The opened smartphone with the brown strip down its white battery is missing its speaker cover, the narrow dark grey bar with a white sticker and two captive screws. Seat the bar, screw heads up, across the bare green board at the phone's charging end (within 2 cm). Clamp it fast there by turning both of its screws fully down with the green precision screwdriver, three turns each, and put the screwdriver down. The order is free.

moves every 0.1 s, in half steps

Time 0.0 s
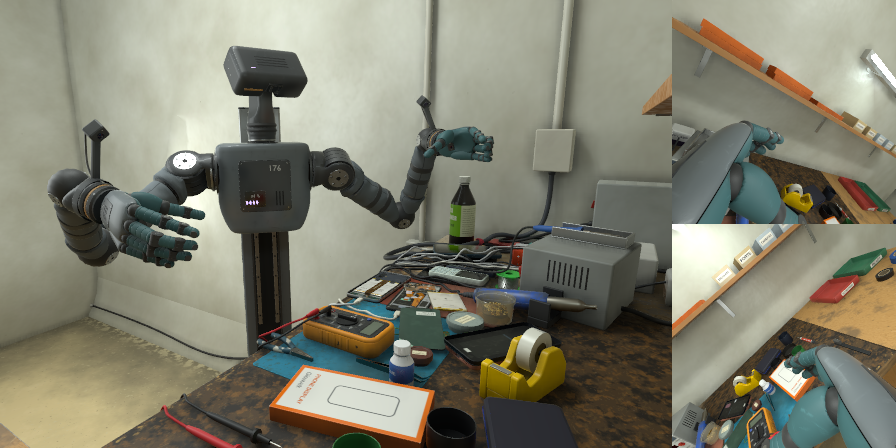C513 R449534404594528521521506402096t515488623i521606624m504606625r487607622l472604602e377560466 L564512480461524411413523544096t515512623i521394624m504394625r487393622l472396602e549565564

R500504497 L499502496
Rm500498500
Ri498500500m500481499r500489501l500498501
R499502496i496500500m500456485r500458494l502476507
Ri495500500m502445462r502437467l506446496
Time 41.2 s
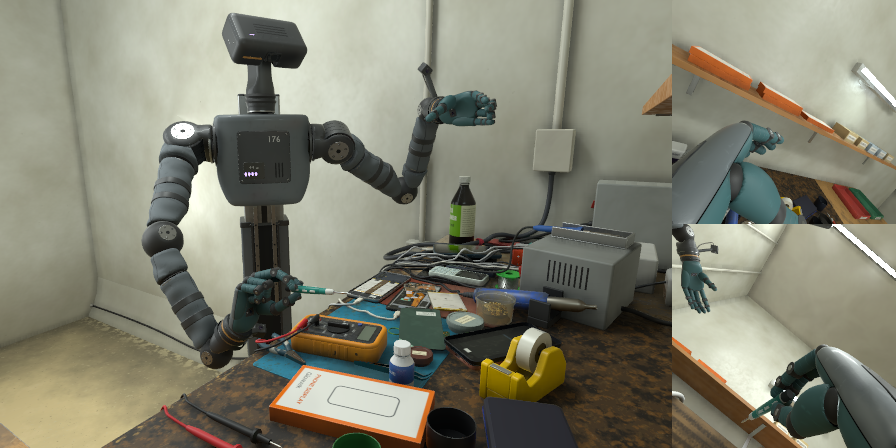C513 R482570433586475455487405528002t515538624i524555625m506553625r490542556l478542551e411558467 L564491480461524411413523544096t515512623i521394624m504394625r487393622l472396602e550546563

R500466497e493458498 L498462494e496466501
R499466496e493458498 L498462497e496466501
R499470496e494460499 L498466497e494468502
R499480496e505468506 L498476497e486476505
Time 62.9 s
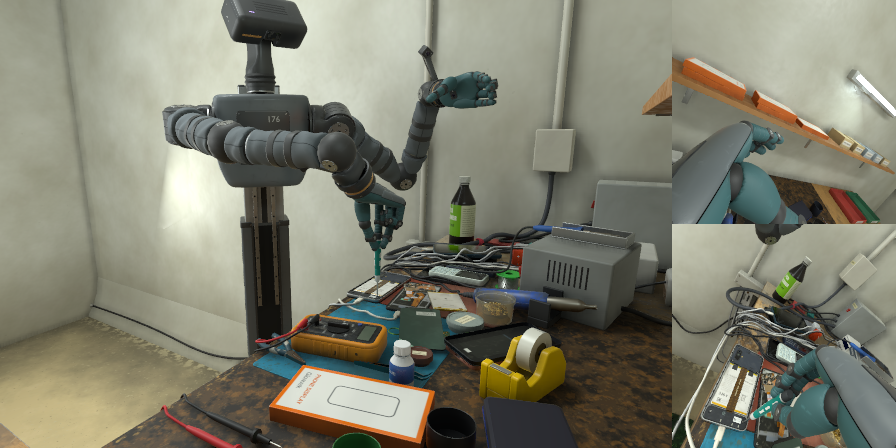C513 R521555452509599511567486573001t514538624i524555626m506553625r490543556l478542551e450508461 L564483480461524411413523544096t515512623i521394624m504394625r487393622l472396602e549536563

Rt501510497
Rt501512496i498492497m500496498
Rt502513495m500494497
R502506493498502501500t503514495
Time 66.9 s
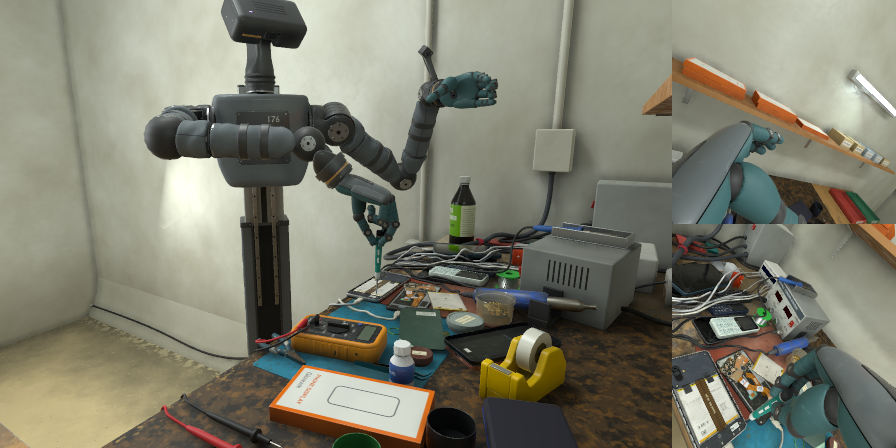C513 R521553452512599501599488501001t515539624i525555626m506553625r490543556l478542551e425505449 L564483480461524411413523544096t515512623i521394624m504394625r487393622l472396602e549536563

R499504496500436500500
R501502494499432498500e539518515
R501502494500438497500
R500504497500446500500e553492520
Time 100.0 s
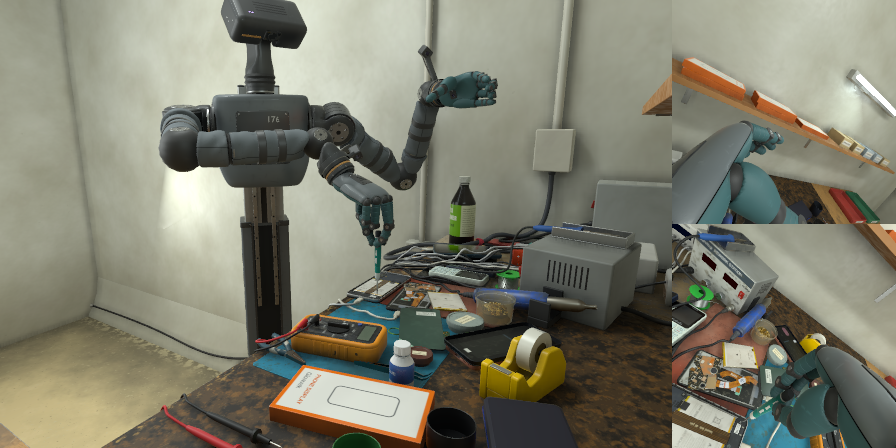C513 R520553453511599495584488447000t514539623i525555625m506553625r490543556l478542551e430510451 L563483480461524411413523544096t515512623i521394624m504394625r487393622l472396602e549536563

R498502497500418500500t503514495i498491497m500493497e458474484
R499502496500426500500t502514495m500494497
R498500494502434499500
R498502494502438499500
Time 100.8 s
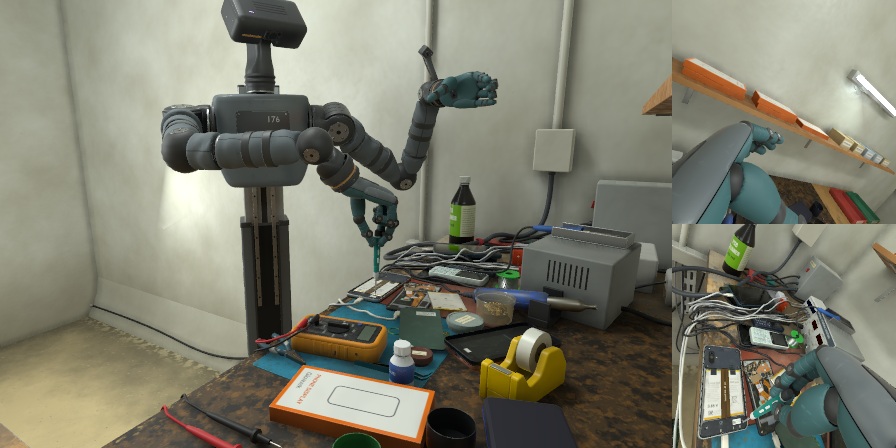C513 R520553452510599507589488543000t515539624i525555626m506553625r490543556l478542551e431511452 L564483480461524411413523544096t515512623i521394624m504394625r487393622l472396602e549536563

R501504494499448498500
R501504492500452500500
R501504492500456500500
R502504493499470498500t501510497i497492497m500496498
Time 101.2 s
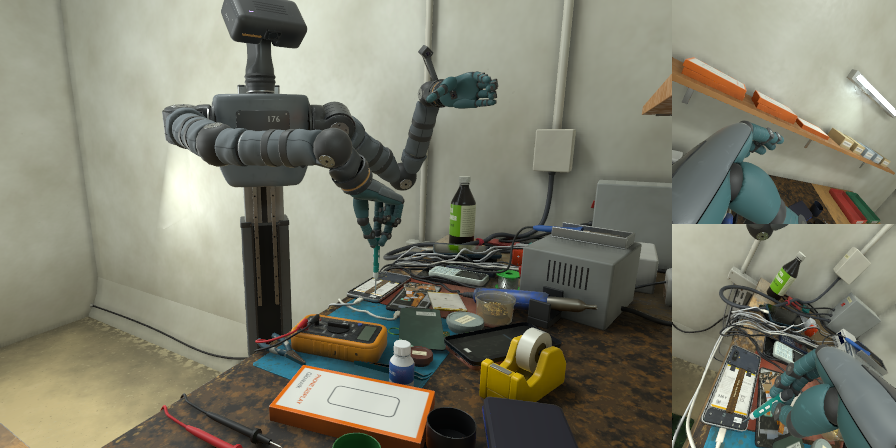C513 R520553452508599510570487571000t515539624i525555626m506553625r490543556l478542551e445509458 L564483480461524411413523544096t515512623i521394624m504394625r487393622l472396602e549536563

R501504492500486500500t500509497i497493497
hold
hold
R504506492
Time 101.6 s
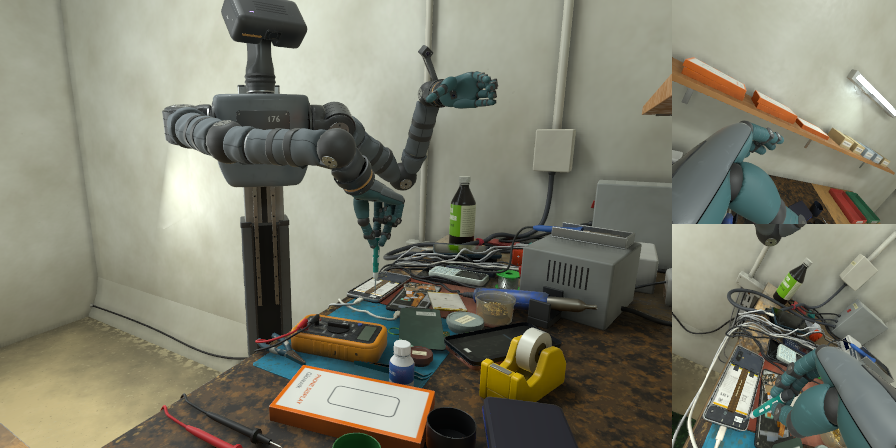C513 R520553452508599511567487573001t515538624i524556626m506553625r490543556l478542551e449508460 L564483480461524411413523544096t515512623i521394624m504394625r487393622l472396602e549536563

R508508491
R508510494
R505512494
hold
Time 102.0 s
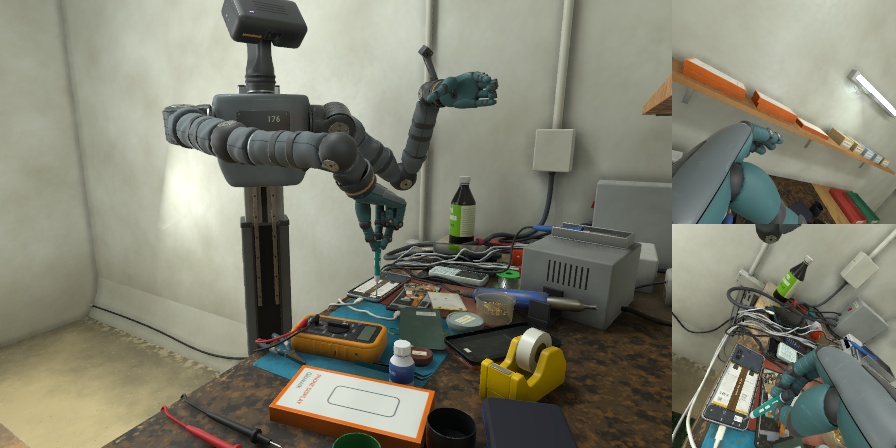C513 R521555452507599511567487573001t515538624i524556626m506553625r490543556l478542551e451508462 L564483480461524411413523544096t515512623i521394624m504394625r487393622l472396602e549536563

hold
hold
R504500492
R504496495
R504494495
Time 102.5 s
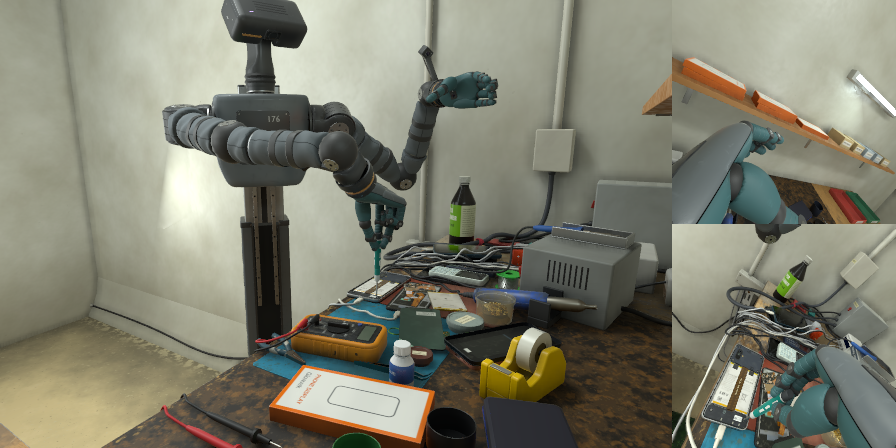C513 R521554452507599511567487573001t515538624i524556626m506553625r490543556l478542551e451508461 L564483480461524411413523544096t515512623i521394624m504394625r487393622l472396602e549536563

R502494493
hold
hold
hold
R504504492
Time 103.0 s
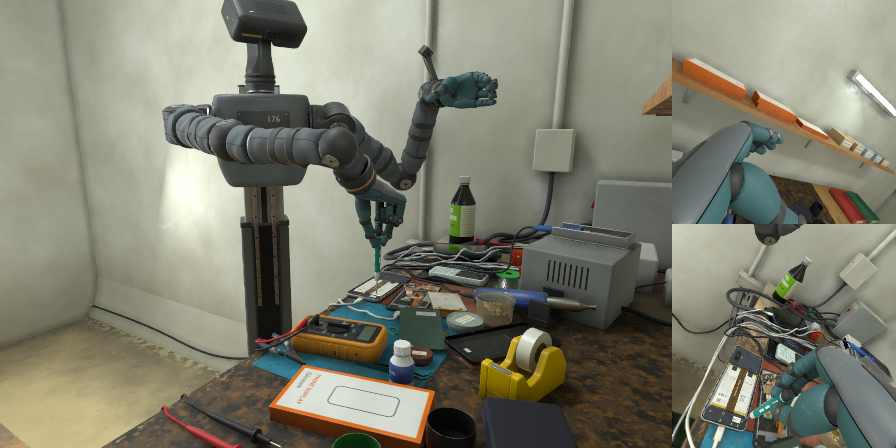C513 R521553452507599510567487573001t515538624i524556626m506553625r490543556l478542551e450507461 L564483480461524411413523544096t515512623i521394624m504394625r487393622l472396602e549536563

hold
R505504494t499510497m500497499
hold
hold
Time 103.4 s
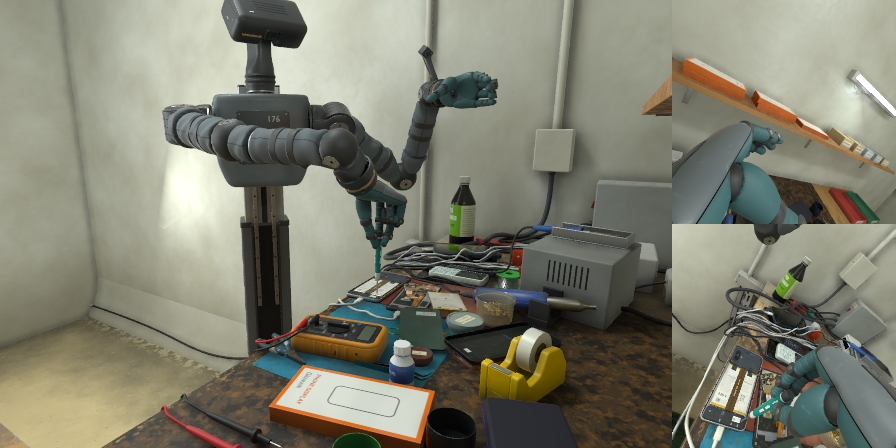C513 R521553452507599511567487573001t514539624i524556626m506553625r490543556l478542551e451507462 L564483480461524411413523544096t515512623i521394624m504394625r487393622l472396602e549536563

hold
R502498493
R502494493
R502492493
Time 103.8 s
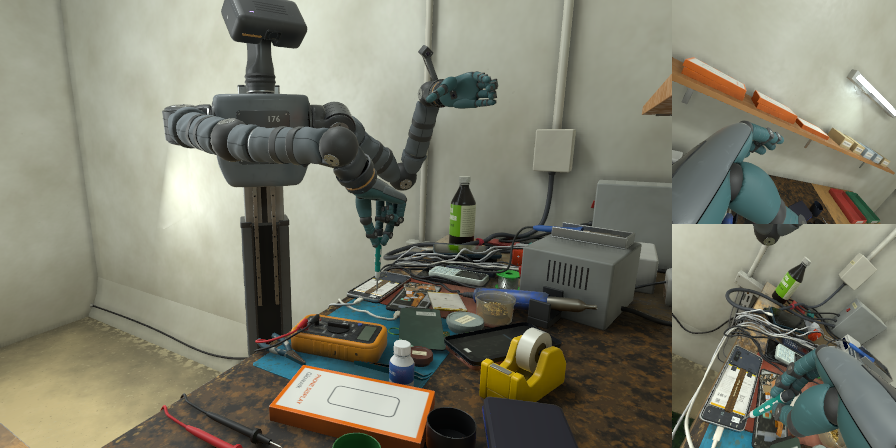C513 R521552452507599510567487573001t514539624i524556626m506554625r490543556l478542551e451507461 L564483480461524411413523544096t515512623i521394624m504394625r487393622l472396602e549536563

R502494493
hold
hold
hold
R502506493
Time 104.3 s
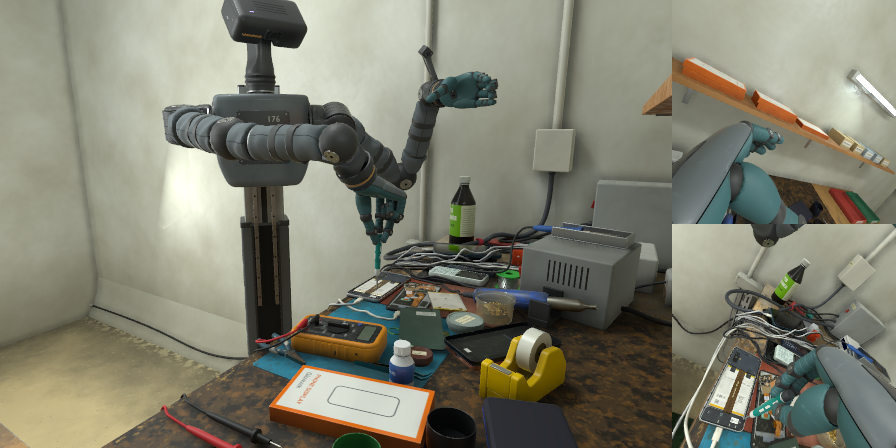C513 R521551452507599511567487573001t514539624i524556626m506554625r490543556l478542551e451506461 L564483480461524411413523544096t515512623i521394624m504394625r487393622l472396602e549536563

R504508492
hold
R504504495
hold
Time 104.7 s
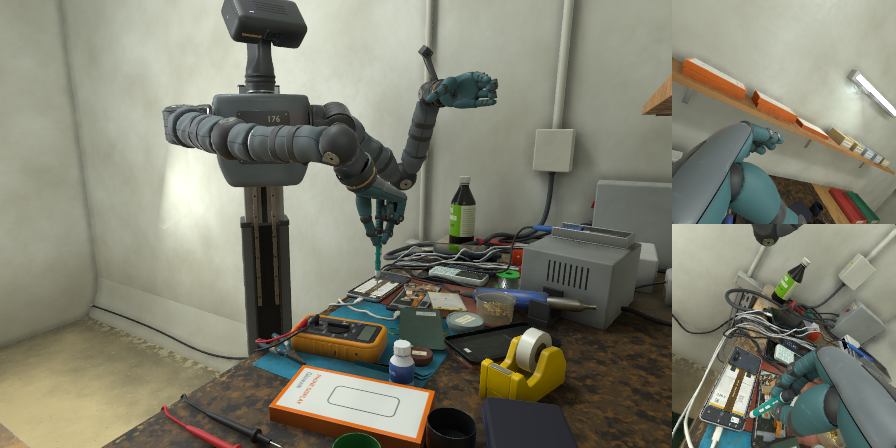C513 R521552452507599511567487573001t514539624i524556626m506554625r490543556l478542551e451506462 L564483480461524411413523544096t515512623i521394624m504394625r487393622l472396602e549536563

hold
R502502493499518498500e452498464
R501502492500534500500
R495506494501542502500t500510496i499493498m500496498
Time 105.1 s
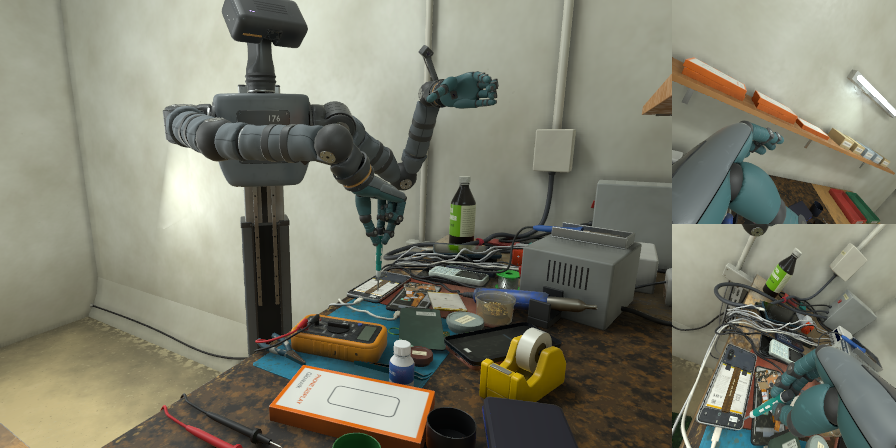C513 R521552451508599509576488564001t514539624i524556626m506554625r490543556l478542551e443507456 L564483480461524411413523544096t515512623i521394624m504394625r487393622l472396602e549536563

R498504497500550500500
R497502500500558500500t500509497
R498500501500562500500t502509497m500495497
R498500501500560497500t502511496i497493497m500494497e458442482
